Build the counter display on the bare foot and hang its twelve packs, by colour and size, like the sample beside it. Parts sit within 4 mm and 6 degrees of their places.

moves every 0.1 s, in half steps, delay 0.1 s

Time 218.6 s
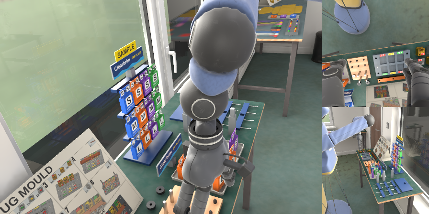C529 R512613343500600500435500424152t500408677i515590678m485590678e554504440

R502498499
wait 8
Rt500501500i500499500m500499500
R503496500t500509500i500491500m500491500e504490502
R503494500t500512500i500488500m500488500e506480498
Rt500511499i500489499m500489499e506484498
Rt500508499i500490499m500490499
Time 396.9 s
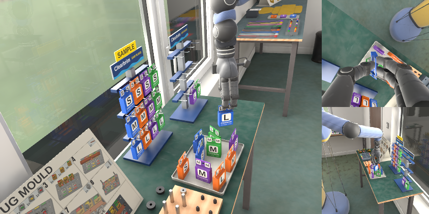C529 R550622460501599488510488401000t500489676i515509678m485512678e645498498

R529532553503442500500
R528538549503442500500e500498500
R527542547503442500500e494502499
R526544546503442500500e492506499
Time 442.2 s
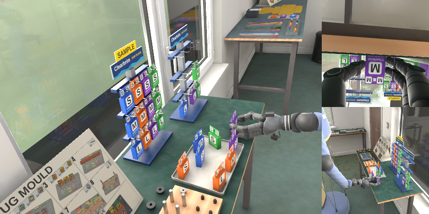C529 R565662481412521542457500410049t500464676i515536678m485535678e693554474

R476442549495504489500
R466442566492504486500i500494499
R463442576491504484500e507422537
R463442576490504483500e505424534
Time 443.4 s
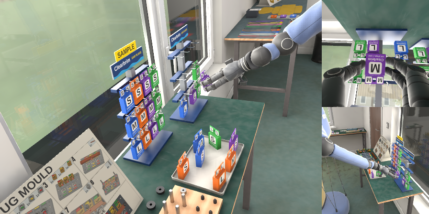C529 R543628527430555545447501415049t500464676i515535678m485535678e695516491

R489478523497502492500
R498490504
hold
hold
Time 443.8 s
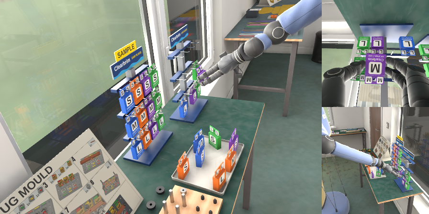C529 R541625532433559545446501416049t500464676i515535678m485535678e693513492

hold
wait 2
R488492504498496501500
R475488510498494504500
R473494510501496509500e478508504
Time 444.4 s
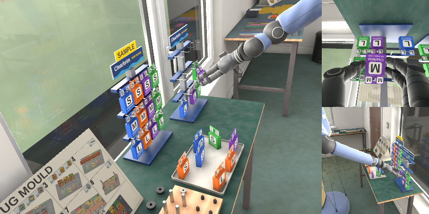C529 R540625532432559544447501415049t500464676i515535678m485535678e692513492

R481506508507498513500
R485508506512500516500
R489508505513500518500
R493504500509500513500
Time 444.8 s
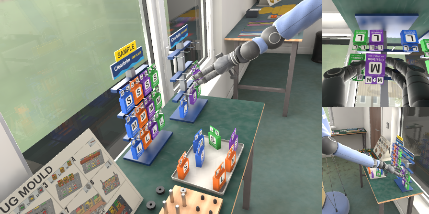C529 R535626535426551544448499414049t500464676i515535678m485535678e689517492

hold
hold
hold
hold
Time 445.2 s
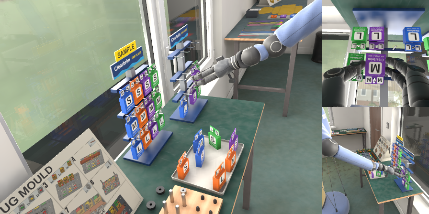C529 R534626535424545546448500414049t500464676i515535678m485535678e688520491

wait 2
Rt500504499i500497499m500497499
Rt500501500i500499500m500499500
Rt500498500i500502500m500502500
Rt500497500i500503500m500503500
Rt500496500i500504500m500504500
Ri500504500m500504500
Rt500497500
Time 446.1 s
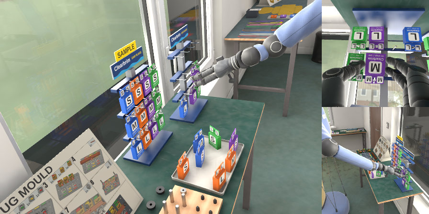C529 R534626535424545546448500414055t500460677i515538678m485538678e688520491

hold
R511496492
R532496482
R538492480503496500500t500509500i500491500m500491500
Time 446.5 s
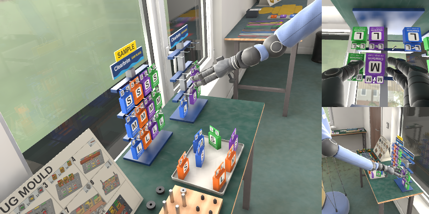C529 R535626535424545546448500414060t500458677i515541678m485541678e688520491

R522486486506492498500t500512500i500488500m500488500
R506482495508490497500t500512500i500488500m500488500
R498482501509490499500t500512500i500488500m500487500
R498482501509488499500t500512500i500488500m500488500
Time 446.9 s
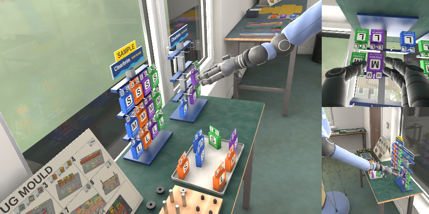C529 R540624532422545544452503412040t500468677i515531678m485530678e694517491

R500482500508488497500t500503499i500498499m500497499
R501480502508488497500t500502500i500497500m500497500
R500480500510488497500t500502500i500499500m500498500
R498480501510490497500t500506499i500495499m500495499
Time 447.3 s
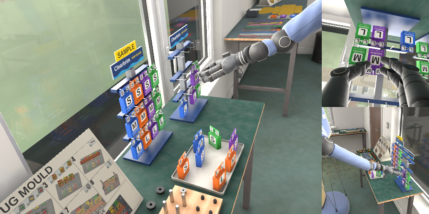C529 R539621533419544540460510409024t500476676i515523678m485522678e695515491

R498482501508490497500t500501500i500499500m500499500
R495486504506492498500t500502499i500497499m500497499
R487490507504494499500t500500501i500499501m500500501
R480492507t500501500i500499500m500499500
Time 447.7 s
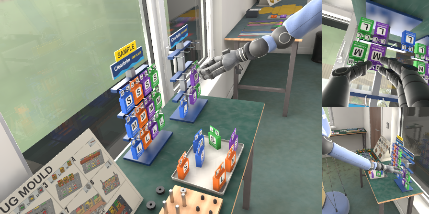C529 R539618534417543536467516407017t500480676i515520678m485519678e696513491

R480494507t500504499i500498499m500497499e476502505
R480496507t500499500i500499500m500501500
R480496507t500499501m500501501
R485496503t500498501m500501501
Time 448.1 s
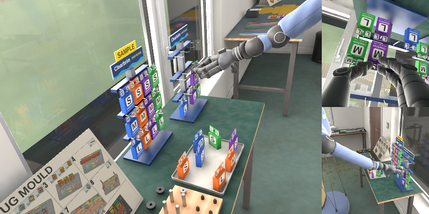C529 R534617536417542536469517407013t500482676i515518677m485517677e692513492

hold
hold
hold
hold
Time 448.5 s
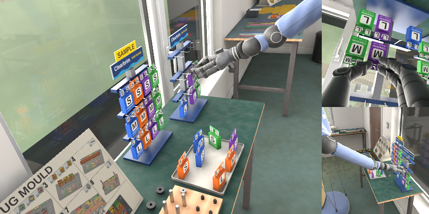C529 R532617537417543536469517407016t500480677i515518678m485518678e691514492

hold
hold
hold
hold
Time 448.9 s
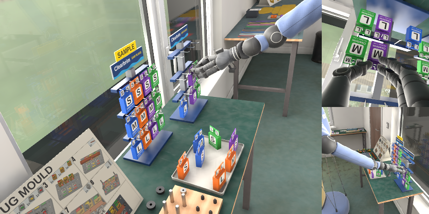C529 R532617537417543536469517407016t500480677i515518678m485518678e691514492

hold
hold
hold
R530496481t500496500i500504500m500504500
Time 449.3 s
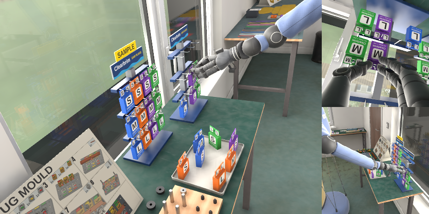C529 R532617537417543536469517407016t500480677i515518678m485518678e691514492

R556498462500498497500t500499500i500501500m500501500
R549500435500490490500
R522500410502482482500
R499504397501478474500t500501500e502474506
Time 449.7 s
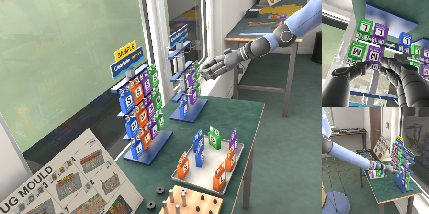C529 R541618530417545533472518406019t500478677i515520678m485520678e698511491

R488506395501476470500e487476509
R484506396501474470500e478480511
R485506395501474470500e471484511
R489506392502474469500e462486513
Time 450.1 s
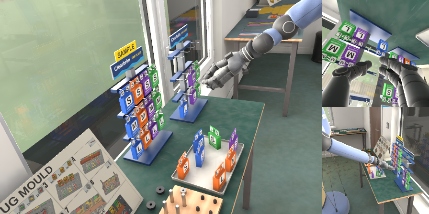C529 R540620507423561521492523403017t500479677i515519678m485519678e698506492

R490506394501472467500
R487506393499472468500
R484506393499474468500
R484506393501474467500e413494516
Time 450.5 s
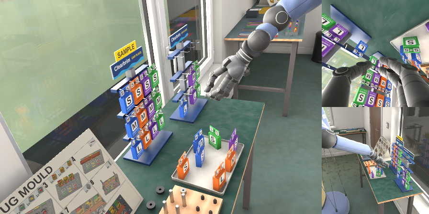C529 R539623485436576508516523404017t500479677i515519678m485519678e689504495

R484506393501474467500e400492515
R484506393502474469500e391490512
R486508392501474467500
R484508393501474467500
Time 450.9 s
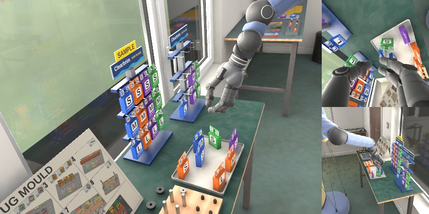C529 R537625462454589498539518410017t500479677i515519678m485519678e669502498

R484508393501474467500
R486506392502474469500e352494486
R485508390502474469500
R485508390503476466500
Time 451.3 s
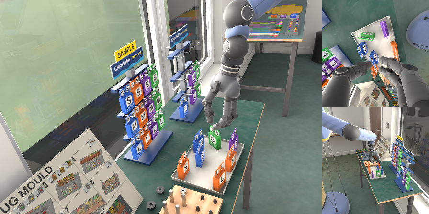C529 R535628439475597492558508419017t500479677i515519678m485519678e641502496

R486508392503476466500
R485512395502474469500
R486518402502476472500e362510442
R492530431500484480500e400516451
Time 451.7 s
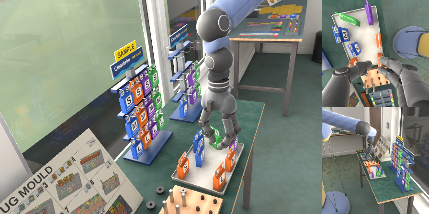C529 R532631416499600491573495432017t500479677i515519678m485519678e608503487

R495538466500492490500
R501526487
hold
hold
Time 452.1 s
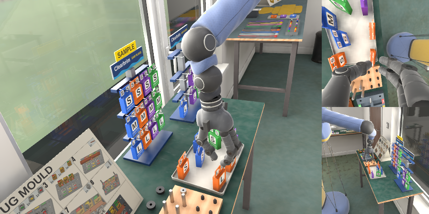C529 R531638407509599492577488437017t500479677i515519678m485519678e595507480

hold
hold
R499498496502500499500
R500498497
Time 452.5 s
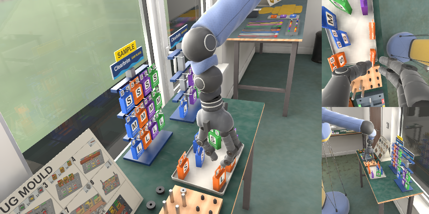C529 R531637407509599492577488437017t500479677i515519678m485519678e594507480

hold
hold
hold
R498518501
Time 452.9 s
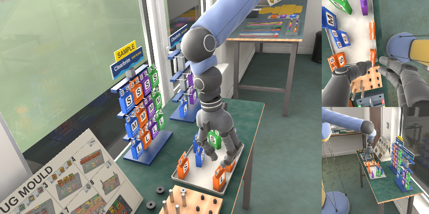C529 R531638407510599492577488437017t500479677i515519678m485519678e594507479

R495536504
R497542502
R499534498
R502520496
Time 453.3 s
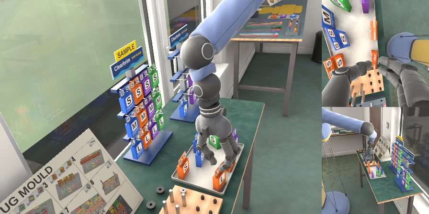C529 R531644408510599492577487437017t500479677i515519678m485519678e594511478

hold
hold
Rt500504500i500496500m500495500
Rt500505500
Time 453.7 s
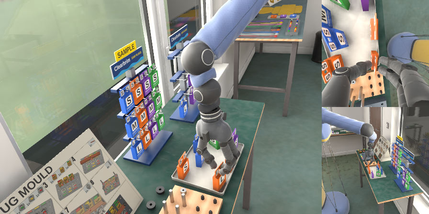C529 R531647408510599492577488437017t500479677i515519678m485519678e594513478

Rt500505500i500496500m500494500
Rt500505500i500495500m500494500
Rt500505500m500494500
Rt500505500i500495500m500494500
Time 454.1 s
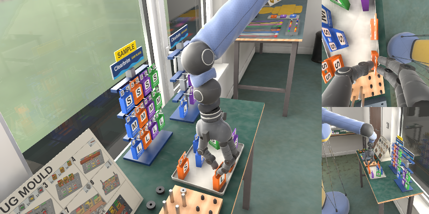C529 R531647408510599492577488437006t500485677i515515678m485513678e594513478

R500492497t500505500i500495500
R500468497t500501500i500499500m500498499
R502440499t500503498i500498499m500496498
R502418499t500506497i500496498m500494497
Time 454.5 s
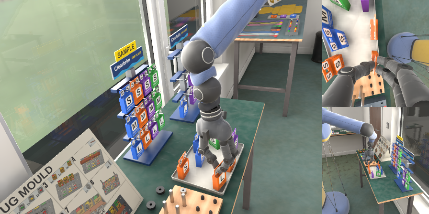C529 R531644408510599492577488437000t500488677i515511679m485510679e594511478

R500412497t500509496i500494497m500494497e506446515
R500422497e504450512
R499440496m500494498e503466508
R500468497e504484505
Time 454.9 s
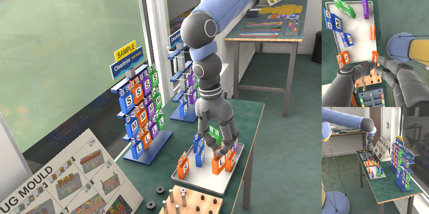C529 R531627408509599492577488437000t500489677i515511678m485509678e595500482

Re501494502
hold
hold
hold
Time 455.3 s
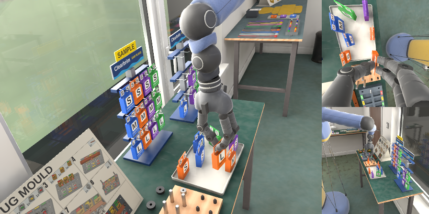C529 R531623408509599492577488437000t500489677i515511678m485509678e595498482

hold
R512480523500498500500
R526462553501496502500
R534454574501492502500
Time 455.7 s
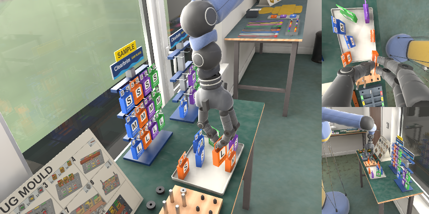C529 R532621412509599493578488438000t500489677i515511678m485509678e597497483

R538456583500490500500e576454537
R540466590500492500500e567436531
R541478591501492502500e564440528
R541492591501490502500e575468525
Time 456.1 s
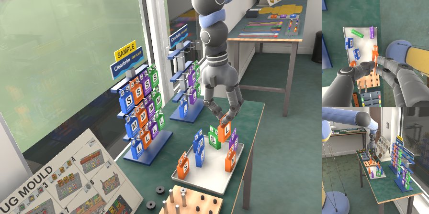C529 R541613431509599493581489443000t500489677i515511678m485509678e612486491

R540502592500490500500e572490522
R542518593502492499500
R540530590503492500500
R538538586502492503500
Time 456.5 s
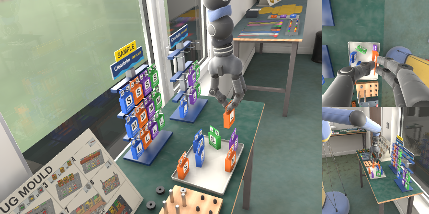C529 R550616452509599494585489449000t500489677i515511678m485509678e628482496

R536548580501492502500
R534558574503490500500
R532564571503490500500
R529568568502492503500
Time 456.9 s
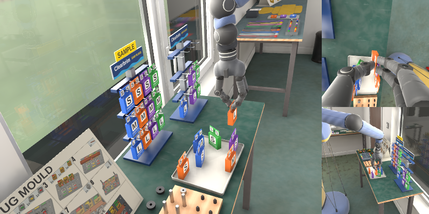C529 R557627470509599495589490455000t500489677i515511678m485509678e639486498

R528570563502492503500
R520566545
R511558522
R504544505501498502500
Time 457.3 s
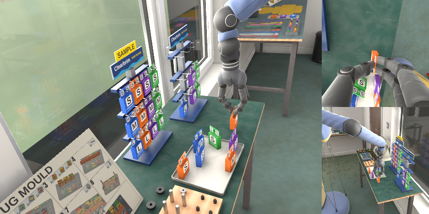C529 R562643482508600495591491459000t500489677i515511678m485509678e643493498

R499528498
R500512497
hold
hold
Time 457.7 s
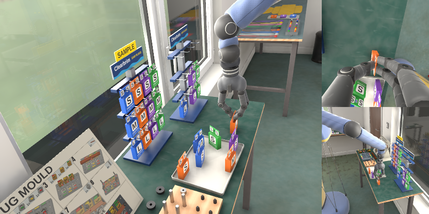C529 R562648483508600495591491460000t500490676i515511677m485509678e642497497

R500498497
hold
R500498497
Rm500493497
Rt500506498i500496499
Rt500502499i500498499m500497499
Rt500499500i500501500m500501500
Rt500498500i500502500m500502500
Rt500497500i500503500m500503500
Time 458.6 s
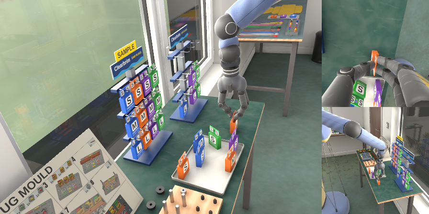C529 R563648483507600496591491460000t500488676i515512678m485510679e642497497

Rt500496500i500504500m500504500
Rt500495500i500505500m500507500
Rt500496500i500502500m500505500
Ri500501500
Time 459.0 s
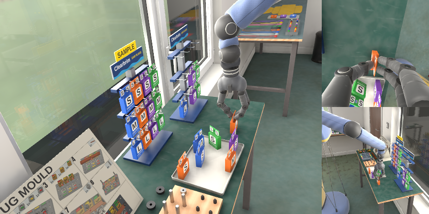C529 R563649483507600496591491460010t500484676i515516678m485515678e642498497

hold
R500494497t500497500i500502500m500502499
R503476498500504503500t500489500i500511500m500511499
R508452494499508508500t500481500i500519500m500519500
R519458489494518519500t500476500i500523500m500523500e580478509
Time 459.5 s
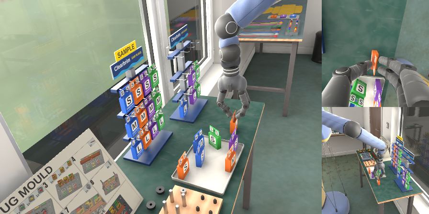C529 R563647483507600495591492459018t500478677i515520678m485519678e644497498

R531480485491530531500t500482500i500519500m500519500e627492505
R535494484488536538500m500511500
R537500483488538541500
R536504481487540544500
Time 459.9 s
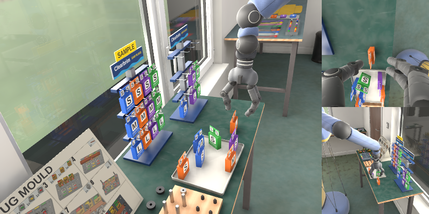C529 R568641480485598491581506442065t500455677i515543678m485543678e669494499

R535508480486542545500
R533512481486542545500
R532516482487542547500
R527522486488540545500
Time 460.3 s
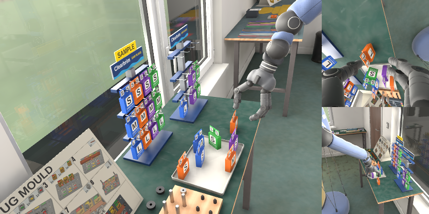C529 R574643477454588491555521419067t500454677i515544678m485544678e699500493

R523528488490540544500
R520530490489540543500e523548481
R514532492489538543500e501558487
R505532494490538544500
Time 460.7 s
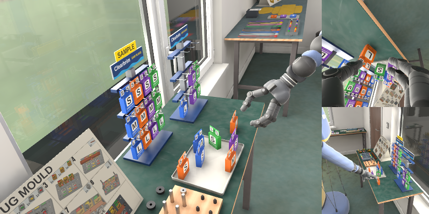C529 R578649475428569502521525406068t500454677i515545678m485544678e711507488

R499534496489538543500
R496534498490540541500
R492534499490542544500
R489536498490542544500
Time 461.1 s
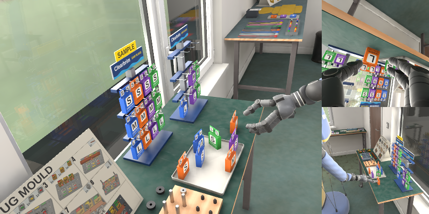C529 R577655476414546520487518402068t500454677i515545678m485544678e706525485

R489534498490538541500
R490528497492534533500e452614451
R495518496495522521500
hold
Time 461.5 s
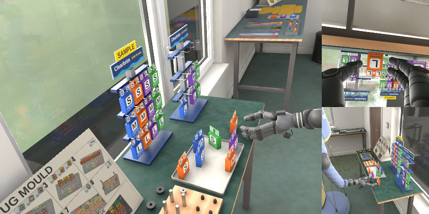C529 R575662477412524540459502409068t500454677i515545678m485544678e697550476

hold
hold
hold
hold
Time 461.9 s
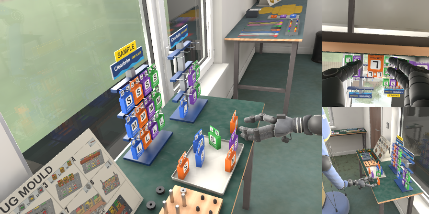C529 R575663477412521544455500410068t500454677i515545678m485544678e696554474

hold
R482496506500498500500
R463496517500494500500
R457498519502494499500
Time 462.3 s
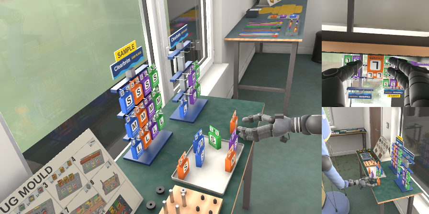C529 R572662478412521543456500410068t500454677i515545678m485544678e695554474

R465498513
R480496507
hold
hold
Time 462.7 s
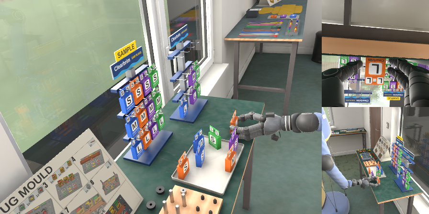C529 R566663481411521541458500409068t500454677i515545678m485544678e692554475

Rt500504500i500496500m500496500
Rt500505500i500495500m500495500
Rt500505500m500495500
Rt500505500i500495500m500495500
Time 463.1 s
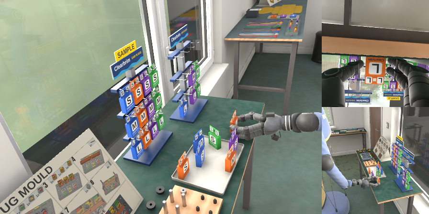C529 R566663481411521541458500409061t500458677i515541678m485541678e692553475

Rt500505500i500495500m500495500
Rt500505500m500495500
Rt500505500i500495500m500495500
Rt500501500i500500501m500499500
Rt500503499i500498500m500497499
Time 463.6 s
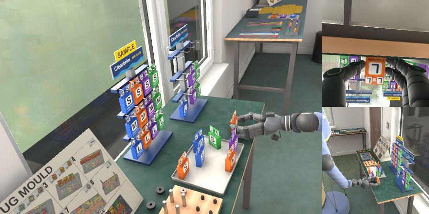C529 R566663481411521541458500409051t500463677i515537678m485536678e692553475

Rt500507498i500496499m500495499
R497494500t500509498i500494499m500493499
R486478515498500497500
R470464534496498491500i500494499m500493499e501448532
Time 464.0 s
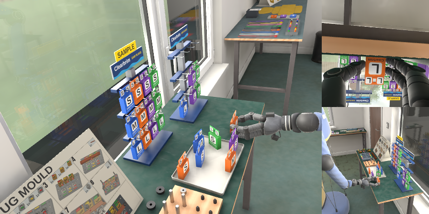C529 R565662481411521541458500409050t500464676i515536678m485536678e692553475

R453464558494496482500e494428544
R439472576491496477500e487424544
R435476584488496474500
R435474584489494471500
